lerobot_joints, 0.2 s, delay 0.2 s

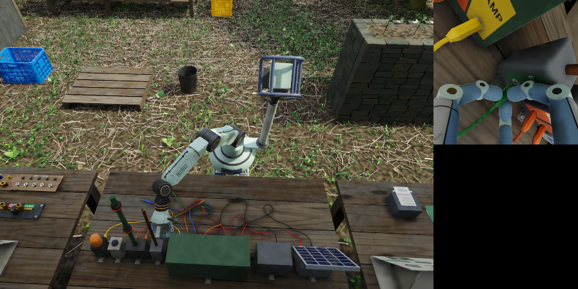R joints 36 34 58 39 46 9, 685 -354 41, 64 -3 -77, 35 -88 33, 10, tips 0 -14 132, 10 5 131, -12 6 132. Torso joints 26. Base. Camera 1264 -62 1359, -67 -2 -74, -3 100 0
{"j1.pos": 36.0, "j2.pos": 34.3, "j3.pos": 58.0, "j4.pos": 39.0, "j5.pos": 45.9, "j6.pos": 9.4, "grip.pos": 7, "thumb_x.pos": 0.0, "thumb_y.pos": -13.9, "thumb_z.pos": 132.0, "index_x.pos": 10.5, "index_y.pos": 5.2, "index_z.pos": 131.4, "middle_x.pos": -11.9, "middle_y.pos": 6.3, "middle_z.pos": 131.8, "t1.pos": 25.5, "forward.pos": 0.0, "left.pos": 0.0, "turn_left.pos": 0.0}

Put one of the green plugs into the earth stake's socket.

{"j1.pos": 36.6, "j2.pos": 32.5, "j3.pos": 62.8, "j4.pos": 44.9, "j5.pos": 42.7, "j6.pos": 2.8, "grip.pos": 11, "thumb_x.pos": 0.0, "thumb_y.pos": -16.5, "thumb_z.pos": 132.0, "index_x.pos": 12.9, "index_y.pos": 6.7, "index_z.pos": 131.4, "middle_x.pos": -13.5, "middle_y.pos": 7.4, "middle_z.pos": 131.8, "t1.pos": 25.5, "forward.pos": 0.1, "left.pos": 0.0, "turn_left.pos": 0.0}
